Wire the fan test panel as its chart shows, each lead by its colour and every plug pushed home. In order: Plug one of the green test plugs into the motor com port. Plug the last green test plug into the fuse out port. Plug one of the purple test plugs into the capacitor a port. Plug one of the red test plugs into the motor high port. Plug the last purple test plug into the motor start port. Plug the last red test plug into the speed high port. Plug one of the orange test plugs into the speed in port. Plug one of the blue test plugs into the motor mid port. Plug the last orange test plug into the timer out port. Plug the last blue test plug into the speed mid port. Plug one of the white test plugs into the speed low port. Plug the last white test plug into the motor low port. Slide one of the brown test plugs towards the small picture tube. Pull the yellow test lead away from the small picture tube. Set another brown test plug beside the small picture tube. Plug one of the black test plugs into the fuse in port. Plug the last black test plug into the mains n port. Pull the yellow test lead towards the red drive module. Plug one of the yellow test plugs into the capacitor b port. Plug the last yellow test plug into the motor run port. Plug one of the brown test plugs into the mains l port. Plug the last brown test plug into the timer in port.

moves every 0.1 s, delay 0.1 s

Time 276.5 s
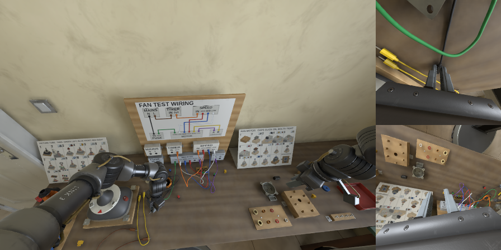C542 R607632310488598516416499446028e658557258 L449716307477594474575500434011e425607311

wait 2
L501493500503497500500
L503487498506494500500
L511481493510490500500e485490504
L521480486514487499500
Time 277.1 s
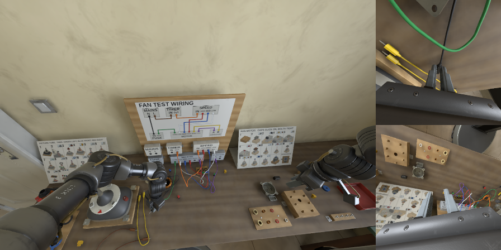C542 R606632310488598516416499446028e658557258 L449713307478595477578503437011e422606312

L531483480517485498500
L537488475517484498500
L541488475516483497500e528508499
L542484477515483497500e539500504
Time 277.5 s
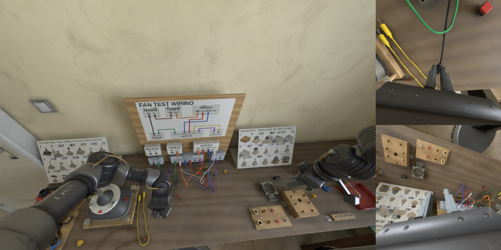C542 R607632310488598516416499446028e658557258 L463706298484599497590513459011e421606312

L539475482514482496500e548487510
L535468486513481495500e554475514
L527462493511480495500e553463517
L520459498508481495500e548454517
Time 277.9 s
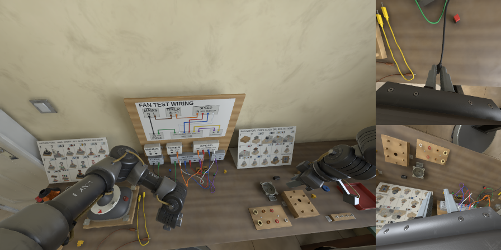C542 R606632310488598516416499446028e658557258 L478695291489599513598512486011e439602315

L512462502505483495500e532458513
L506469504503486496500e519465510
L502478504501489497500e510474506
L501485503501493498500e508479505
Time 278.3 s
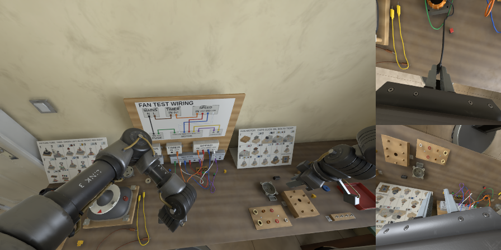C542 R606632310488598516416499446028e658557258 L483681292492598518599506508011e453586321

L501492501500496499500
L500496501500498500500
hold
hold
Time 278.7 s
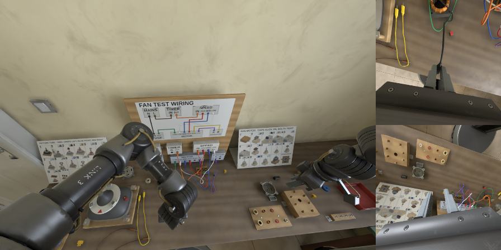C542 R606632310488598516416499446028e658557258 L483677293492598518599505514011e456580322

L500500500
hold
hold
L500493501500496499500
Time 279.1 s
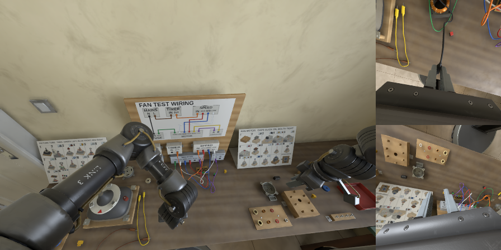C542 R607632310488598516416499446028e658557258 L483677293492598518599505514011e456580322

L499484504500492498500
L497472509500487496500e494467508
L496463514499482495500e489451511
L493457518498477495500e476449512
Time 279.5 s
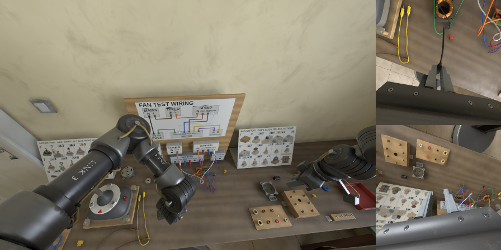C542 R606632310488598516416499446028e658557258 L482669295494598517596501527011e454574324

L489457521498474494500e464454510
L485460524498472494500
L483466526498471494500
L482473527499470495500
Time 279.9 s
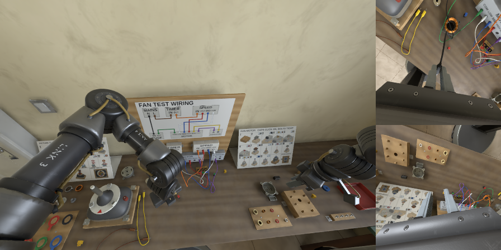C542 R606632310488598516416499446028e658557258 L478652304496599512580495560011e442554327

L480478528500469496500
L479484528500468496500
L479489528501468496500
L479494527502468496500
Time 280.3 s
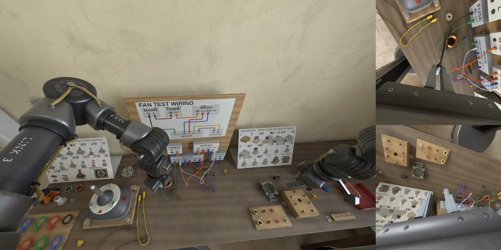C542 R606632310488598516416499446028e658557258 L470644316498599511545491589011e424545326

L479497527503468496500
L480499527504469496500e476499494
L481500527504469496500e480499495
L482502526504468495500e481502495
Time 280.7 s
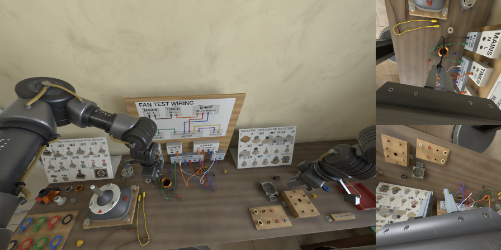C542 R607631310488598516416499446028e658556258 L462643327498599514502486599011e412544324

L483503525504468495500
L483505525504468495500
L484504526505469494500
L485505525505469494500
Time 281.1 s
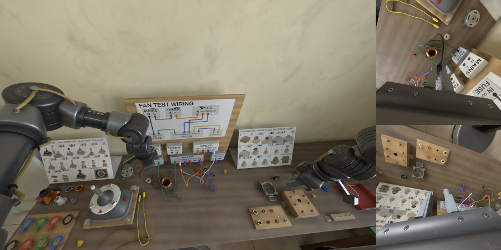C542 R606633310488598516416499446028e658557258 L455645337498598518457483588011e404547322

L485505524505469494500
L485505524505469493500
L486506524505469492500
L486507525505468492500
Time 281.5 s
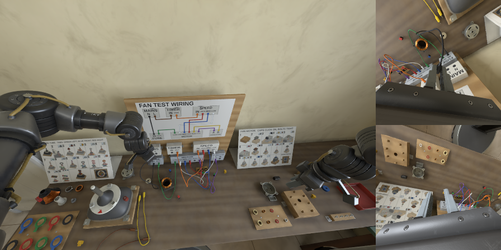C542 R606633310488598516416499446028e658557258 L449647347498597524421483560011e398551320

L487508525505469492500
L487509524505470492500
L487510524505472491500
L489511521504476492500
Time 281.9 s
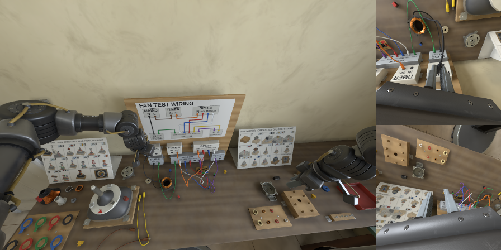C542 R607633310488598516416499446028e658557258 L443651358497596529402491519011e394557318

L491511517504481494500
L493510512503487496500
L496509508502492498500
L498506505501496499500
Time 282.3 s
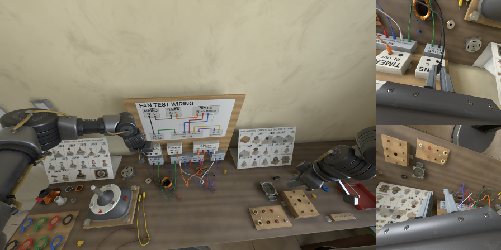C542 R607633310488598516416499446028e658557258 L440655364497594533400499494011e392563317

L500503503
L500501501
hold
hold
hold
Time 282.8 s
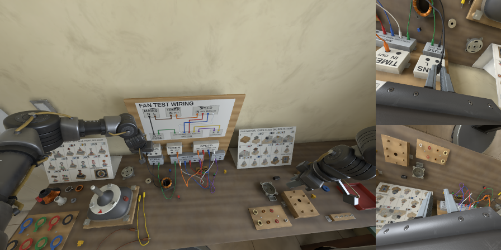C542 R607633310488598516416499446028e658557258 L440657365497594533400499492011e393564317

L500504500500500499500
L500509500
L500517501
L500524501e505513501
L500529501
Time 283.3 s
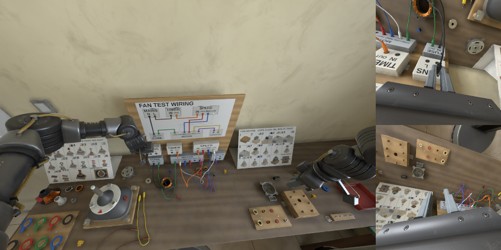C542 R607633310488598516416499446028e658557258 L440660366498594533400500492011e393567317

L499530502
L500526503
L500521503
L500512503
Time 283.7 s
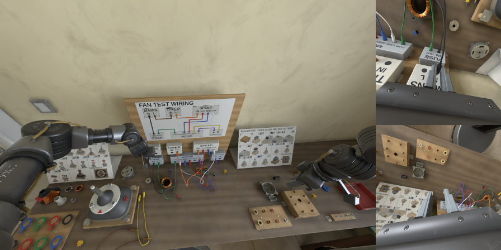C542 R607632310488598516416499446028e658557258 L440671366498594533400500492011e395574317

L499506504
L499501507
L499500508
L500500510
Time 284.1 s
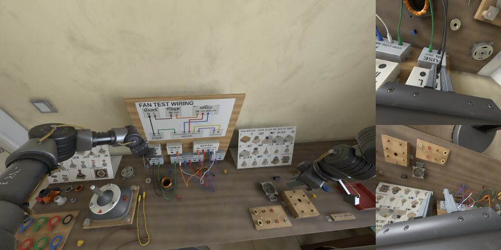C542 R607632310488598516416499446028e658557258 L439675368498594533400500492011e397576317

L499500512
L499500515e508497504
L499500519
L499500517
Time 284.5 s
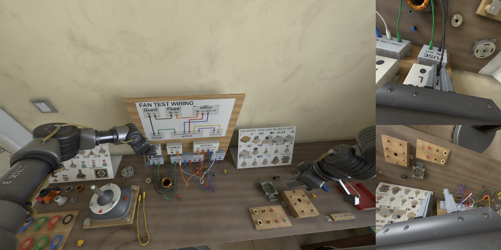C542 R607632310488598516416499446028e658557259 L439675372498595532400500492011e399576319

R500501503 L499500516
hold
hold
hold
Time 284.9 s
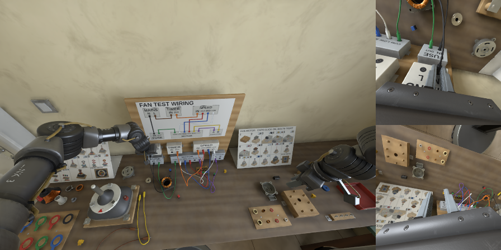C542 R607632310488598516416499446028e658557259 L439675374498595531400500493011e401576320

L500500507
L500499502
L500499500
L500499498501500499517
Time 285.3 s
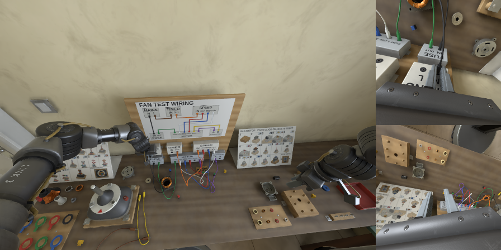C542 R607632310488598516416499446028e658557259 L439675373497595532400500492011e400576319

R500499499 L500499498
hold
hold
hold
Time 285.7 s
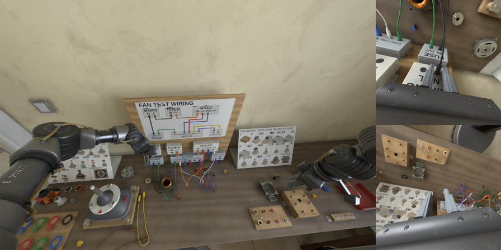C542 R607632309488598516416499446028e658557258 L439675372498594533400501492028e399576318

hold
hold
hold
hold
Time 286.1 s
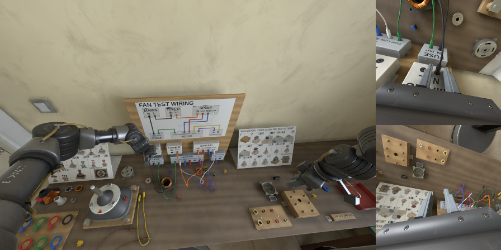C542 R607632309488598516416499446028e658557258 L439675372498594533400501492028e399576318

L500494493
L501488485500500500488
L502483473499503501500
L503484461498507502500e486486496
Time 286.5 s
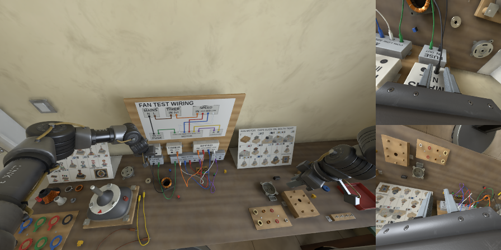C542 R607632309488598516416499446028e658557258 L439671368498594533400501492028e396574317

L503493452497513504500e488489496
L503505448495519506500
L503515447494523507500
L503520449494524507500
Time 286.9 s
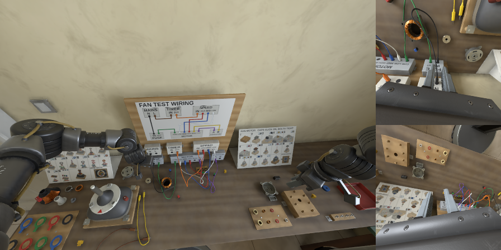C542 R607632310488598516416499446028e658557258 L440669352498595530400496509016e391571316

L503522451494524506500e501511498
L503523451494524505500
L503522450494524505500
L504523448494523504500
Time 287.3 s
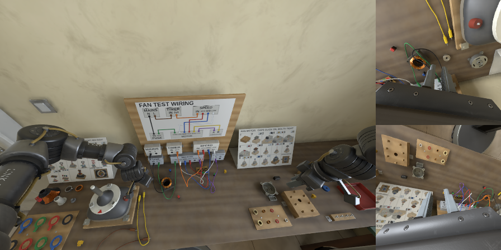C542 R607632309488598516416499446028e658557258 L442679329499598522412489546016e391575314

L504522448494523504500e505519497
L504522449494523503500
L504521449494523503500e501529490
L503520449495523503500
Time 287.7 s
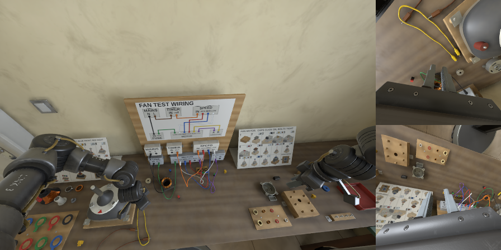C542 R607632309488598516416499446028e658557258 L443688308500599514433489573016e392584313

L503519448495524502500
L503518449495524502500e500532484
L503519450494523501500e500533481
L503519453495522501500e501530483
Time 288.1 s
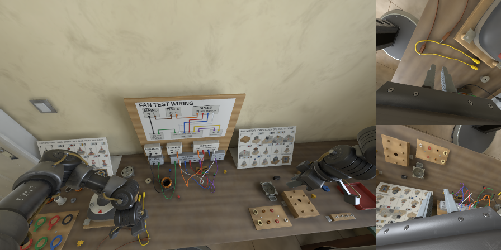C542 R607632309488598516416499446028e658557258 L445695289500600508458493590016e393597307

L502518460496519500500e499528480
L502516469497515500500e496524480
L500514480497510500500e497517484
L501512489498506500500
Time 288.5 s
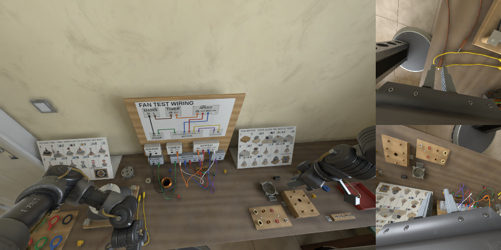C542 R607632309488598516416499446028e658557258 L445702273500600502483498599016e392608299

L500508495
L500504498
L500502500
hold
